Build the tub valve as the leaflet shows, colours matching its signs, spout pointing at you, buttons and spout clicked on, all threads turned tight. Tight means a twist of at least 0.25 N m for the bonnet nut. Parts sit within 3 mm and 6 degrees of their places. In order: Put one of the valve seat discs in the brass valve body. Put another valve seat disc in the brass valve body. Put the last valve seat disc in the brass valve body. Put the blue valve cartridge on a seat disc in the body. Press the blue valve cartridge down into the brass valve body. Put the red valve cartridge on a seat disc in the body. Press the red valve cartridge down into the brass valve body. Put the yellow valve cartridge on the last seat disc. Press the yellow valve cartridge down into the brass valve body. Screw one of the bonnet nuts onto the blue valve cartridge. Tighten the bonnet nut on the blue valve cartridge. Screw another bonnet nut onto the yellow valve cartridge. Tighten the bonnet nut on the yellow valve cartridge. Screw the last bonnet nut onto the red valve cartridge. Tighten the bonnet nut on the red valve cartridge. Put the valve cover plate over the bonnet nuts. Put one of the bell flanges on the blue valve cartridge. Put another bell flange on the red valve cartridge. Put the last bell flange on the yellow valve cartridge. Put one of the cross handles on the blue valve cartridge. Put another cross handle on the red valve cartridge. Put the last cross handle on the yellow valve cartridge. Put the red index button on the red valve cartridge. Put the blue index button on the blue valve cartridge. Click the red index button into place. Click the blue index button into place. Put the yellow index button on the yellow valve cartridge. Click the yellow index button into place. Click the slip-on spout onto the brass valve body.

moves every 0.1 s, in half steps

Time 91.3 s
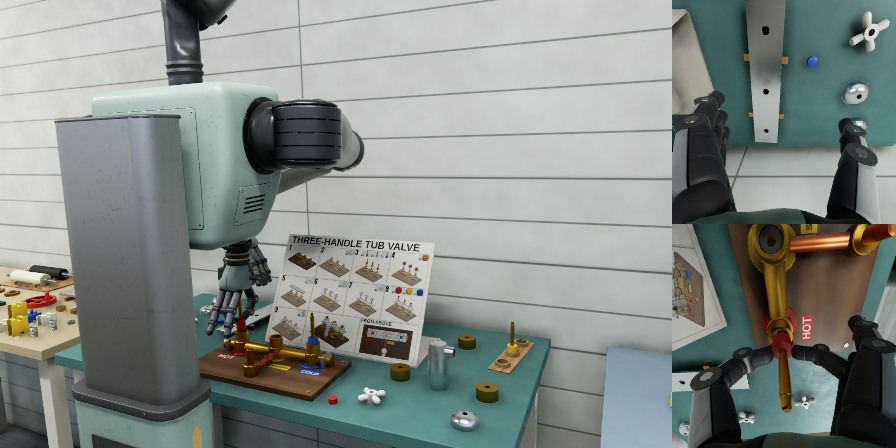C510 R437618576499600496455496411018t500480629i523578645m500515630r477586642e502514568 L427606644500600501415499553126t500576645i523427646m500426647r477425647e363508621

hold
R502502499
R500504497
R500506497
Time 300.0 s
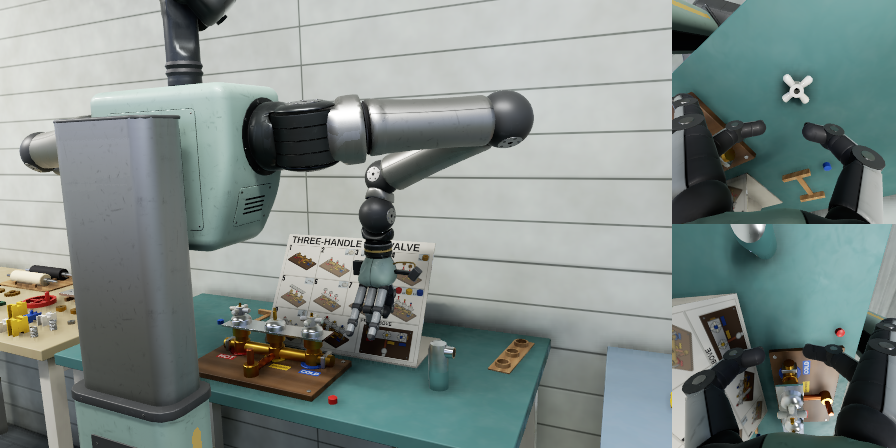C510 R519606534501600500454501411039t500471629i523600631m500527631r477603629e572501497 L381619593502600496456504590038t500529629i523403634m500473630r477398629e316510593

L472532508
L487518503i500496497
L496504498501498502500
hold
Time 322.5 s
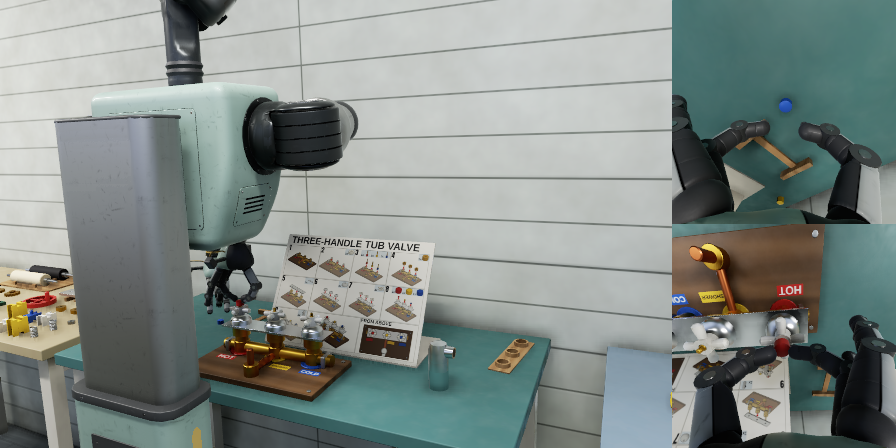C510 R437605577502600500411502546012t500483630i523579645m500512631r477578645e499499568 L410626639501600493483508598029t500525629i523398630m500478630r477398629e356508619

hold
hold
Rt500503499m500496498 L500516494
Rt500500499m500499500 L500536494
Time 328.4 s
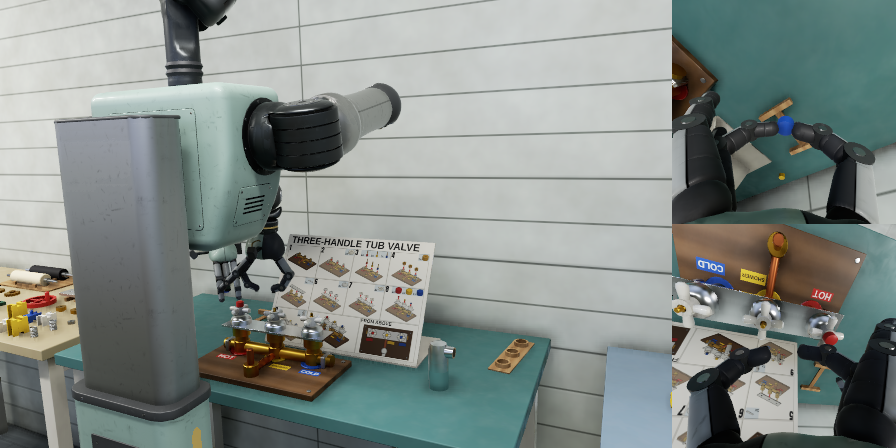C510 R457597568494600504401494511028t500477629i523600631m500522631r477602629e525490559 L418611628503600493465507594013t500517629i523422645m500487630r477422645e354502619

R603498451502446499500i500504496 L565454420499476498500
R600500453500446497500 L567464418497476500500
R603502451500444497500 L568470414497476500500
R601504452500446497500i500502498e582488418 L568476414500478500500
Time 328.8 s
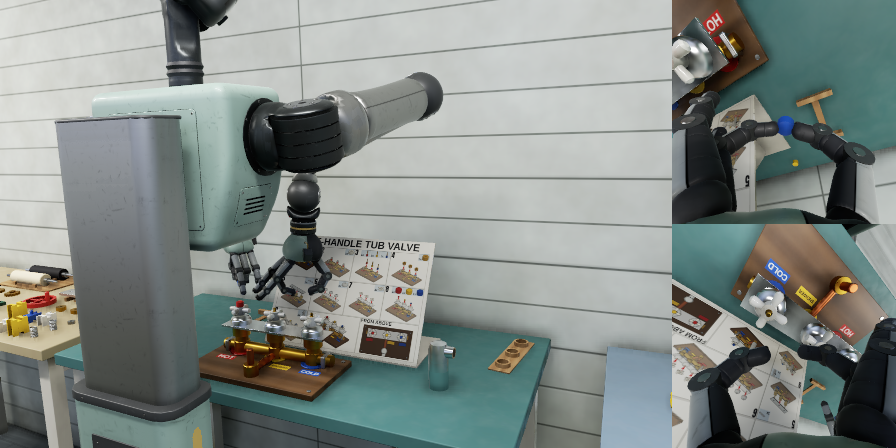C510 R479597558494600502405495470028t500477629i523600631m500522631r477602629e545487544 L433602611504600494449508586013t500517629i523422645m500487630r477422645e363501621

R603504451500446497500e576488410 L570480413500476500500
R601504452500444497500e577508399 L570484413499476498500
R601504452500444497500e576528386 L570488413499476498500e593500504
R603506451500444497500e571542372 L570488413499476498500
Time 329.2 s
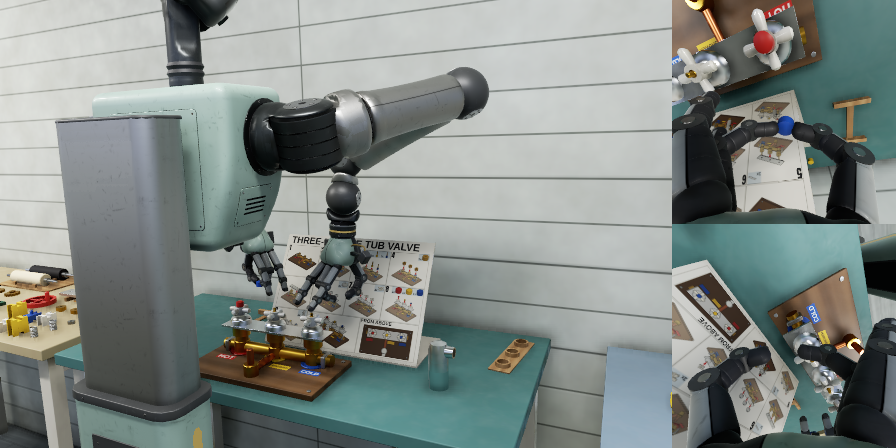C510 R502598548495600499425496434028t500477629i523600632m500522631r477602629e563489521 L449599593506600495435508576013t500517629i523422645m500487630r477422645e382501623

R601506452500446497500 L568488414498478501500
R598508452502446496500e539530377 L567490413497478500500
R600508453502444496500e527532376 L567492415499476498500
R598510452499444496500e517530382 L567494415499476498500
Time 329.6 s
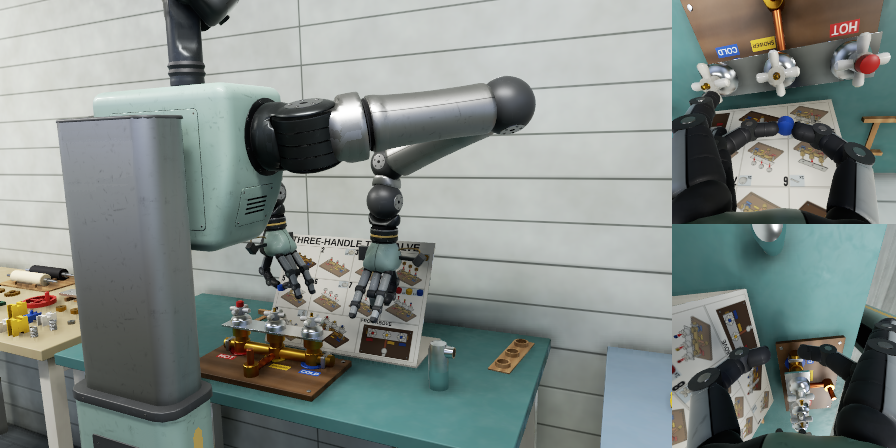C510 R524600538497600498457497410028t500477629i523600632m500522631r477602629e573496493 L464597575507600496423508563013t500517629i523422645m500487630r477422645e405502620

R598512455499446496500e505522393 L565496417499478498500e608484459
R589514460502450496500 L561500423499480498500e598478455
R574516463502456496500 L550506435500482500500e578498459
R553520473499466496500 L535514451500484500500e558516466
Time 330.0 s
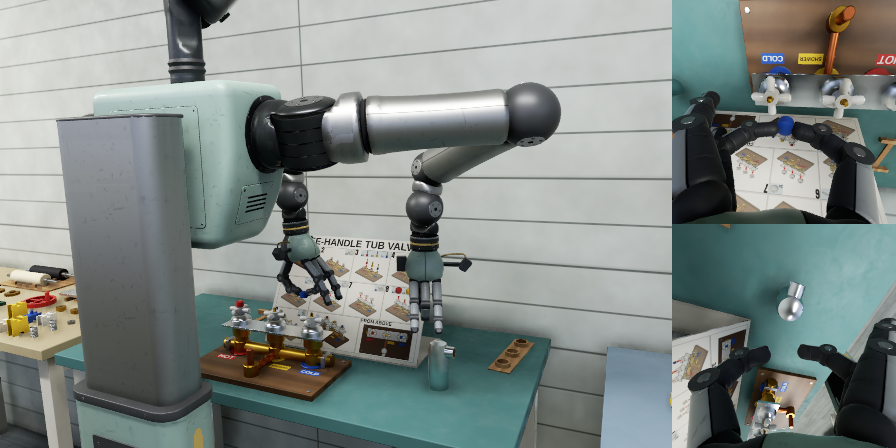C510 R544603529499600498493498400028t500477629i523600632m500522631r477602629e573500471 L478597558508600497414508551013t500517629i523422645m500487630r477422645e426500611

R535522483499474496500 L522518468500488500500e537522479
R516512494500486497500 L509510486
hold
R497498500 L497498500500500497500
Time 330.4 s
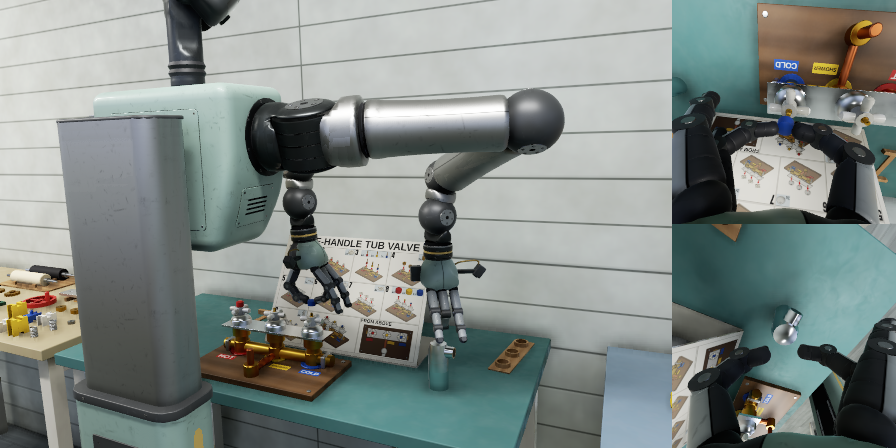C510 R549606526501600497505497400028t500477629i523600632m500522631r477602629e572502467 L482600554507600497412508546013t500517629i523422645m500487630r477422645e431503608

hold
hold
hold
hold
hold
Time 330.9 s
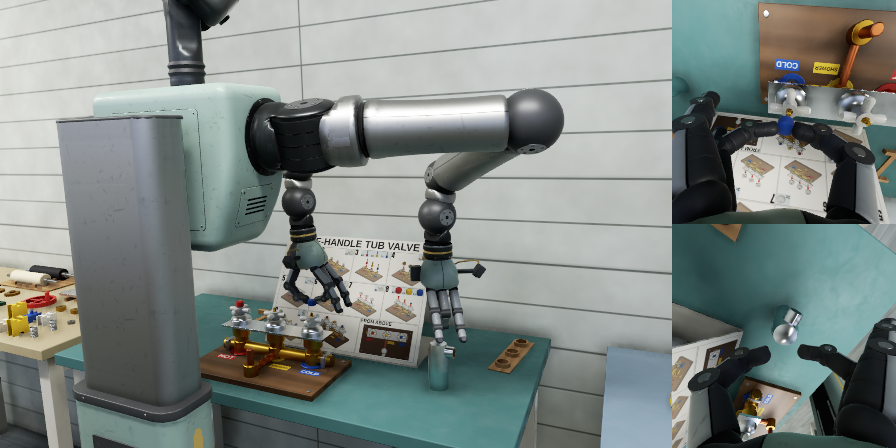C510 R549606526501600497505497400028t500477629i523600632m500522631r477602629e572502467 L482600554508600497412509546013t500517629i523422645m500487630r477422645e431503608

R494498502 L494500500
hold
hold
R496498498
hold
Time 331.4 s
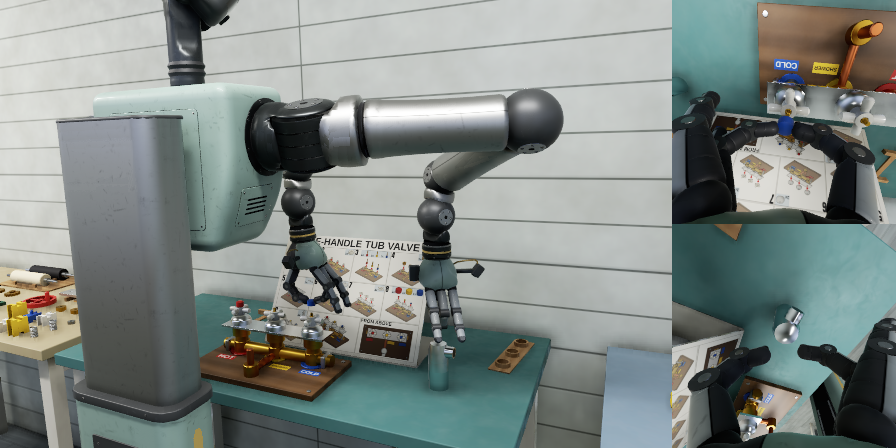C510 R549606527501600497505497400028t500477629i523600632m500522631r477602629e572502468 L482600554508600497412509546013t500517629i523422645m500487630r477422645e431503608

R497498500
Rt500495505i500499500m500505505r500497503
Rt500481514i500492506m500520514r500488509
Rt500461517i500486509m500538516r500479514
Rt500457511i500481510m500543510r500476514
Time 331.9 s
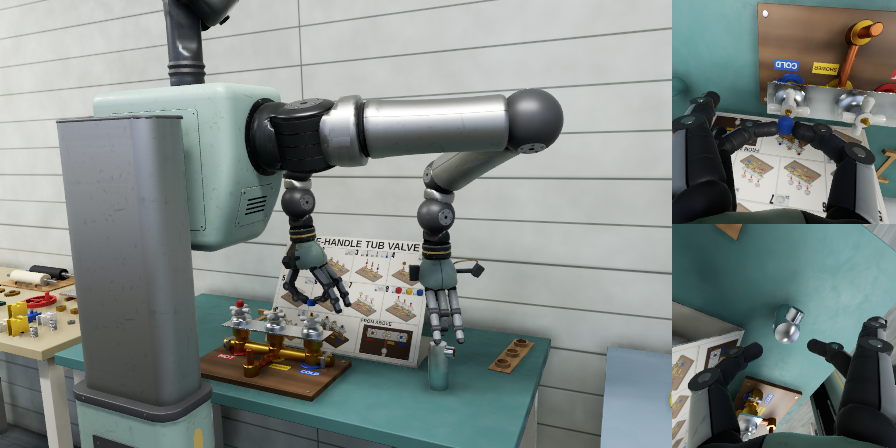C510 R549606527501600497505497400064t500460642i523589640m500541644r477592637e572502468 L482600554508600497412509546013t500517629i523422645m500487630r477422645e431503608

Rm500528503r500482509
Rt500480498i500492503m500513500r500490505
Rt500490498i500497501m500507499
hold
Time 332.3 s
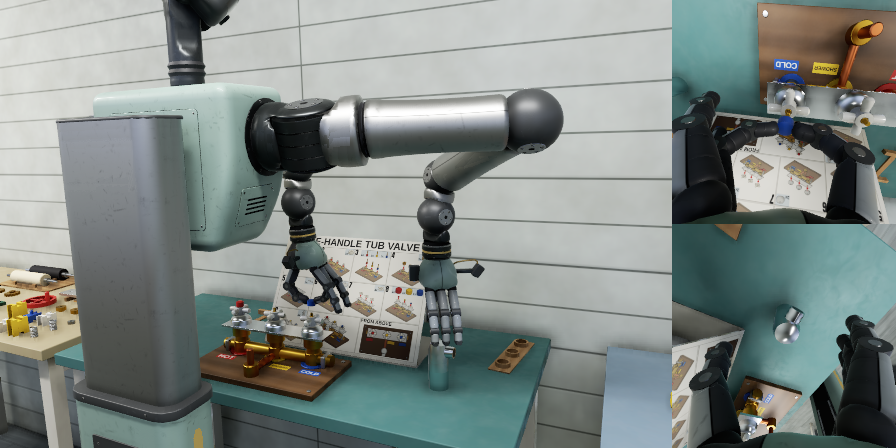C510 R549606527501600497505497400126t500427645i523576646m500571647r477575646e572502468 L482600554508600497412509546013t500517629i523422645m500487630r477422645e431503608

Rt500501499i500497500m500500499r500498500
Rt500506500i500494500m500495500r500494500 L497506500
Rt500509500i500492500m500491500r500492500 L497516500
Rt500510500i500490500m500490500r500490500 L497518500
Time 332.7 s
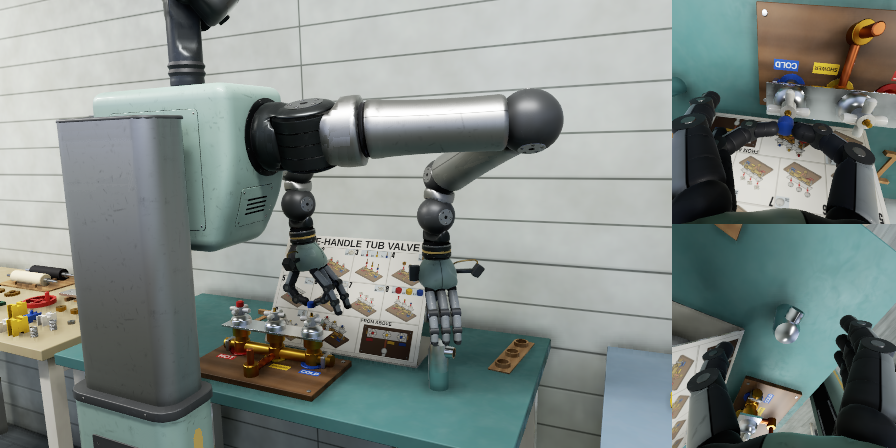C510 R549606527501600497505497400119t500431645i523569647m500567647r477569647e572502468 L482602554508600497412509546013t500517629i523422645m500487630r477422645e431504608

Rt500510500i500490500m500490500r500490500 L497514500
Rt500508500i500490500m500490500r500490500 L497508500
Rt500506500i500490500m500489500r500489500
Rt500505500i500489500m500489500r500489500 L497504500
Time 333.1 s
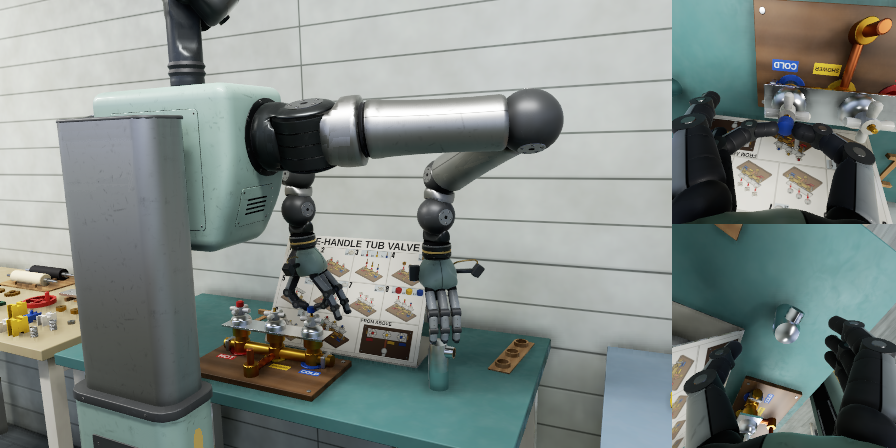C510 R549606527501600497505497400096t500441646i523556647m500554647r477556647e572502468 L482604554508600497412509546013t500517629i523422645m500487630r477422645e431506608

Rt500506500i500489500m500489500r500489500 L497506500
Rt500507500i500489500m500489500r500489500 L497508500
Rt500508500i500489500m500489500r500488500 L496506498
Rt500509500i500490500m500496500r500495500
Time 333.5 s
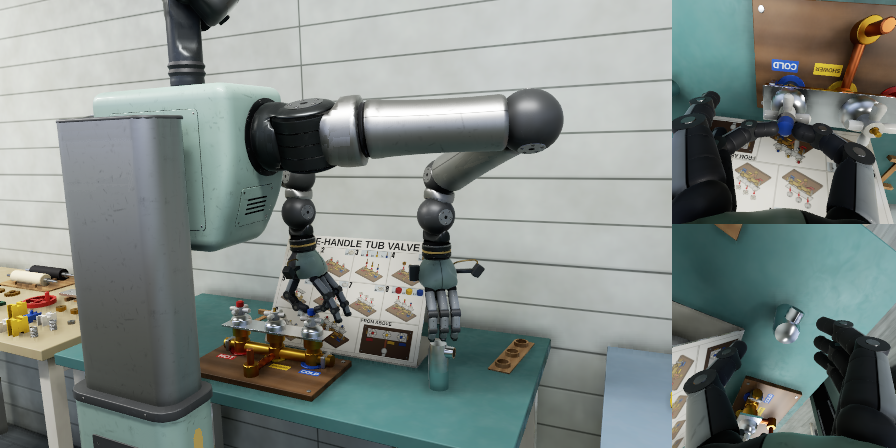C510 R549606527501600497505497400077t500447646i523543647m500541647r477542647e572502468 L481606554508600497412509546013t500517629i523422645m500487630r477422645e431507608

Rt500510499i500496500m500495500r500495500 L499500498
Rt500510499i500497500r500496500
Rt500510500
Rt500504499i500495499m500496499r500496499
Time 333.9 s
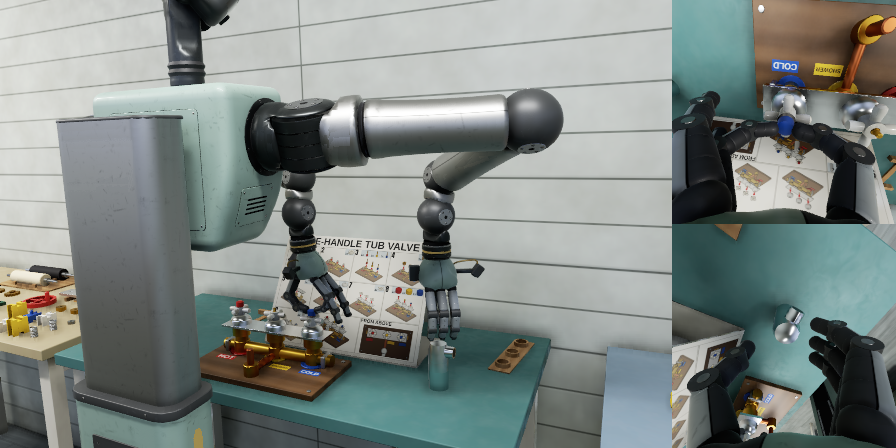C510 R549606527501600497505497400062t500458645i523538647m500537647r477537647e572502468 L482606554508600497412509546013t500517629i523422645m500487630r477422645e431507608

Rt500501500i500499500m500499500r500499500
Rt500502500 Lt500493496m500512494
Ri500501500m500501500 Lt500497498m500505498
Lt500501500m500500501
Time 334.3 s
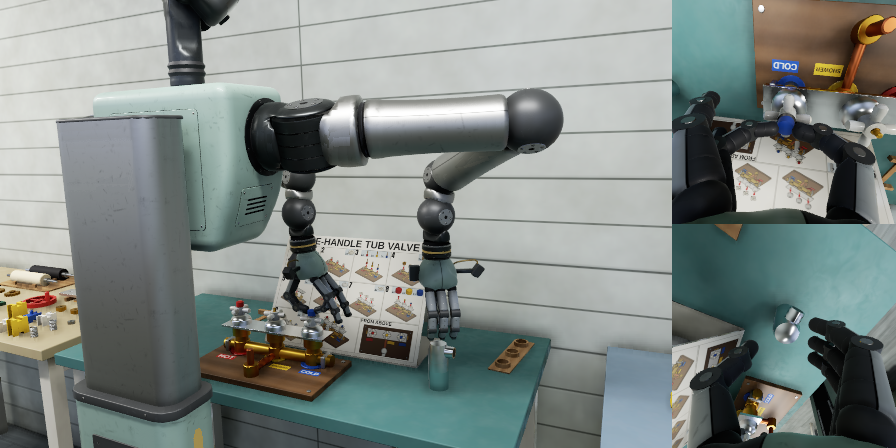C510 R549606527501600497505497400058t500460645i523536647m500536647r477536647e572502468 L482606554508600497412509546014t500518629i523422645m500487631r477422645e431507608

Lm500499500
Rt500501500 Lt500501500
Lt500501500m500499499
Lt500503500m500498499
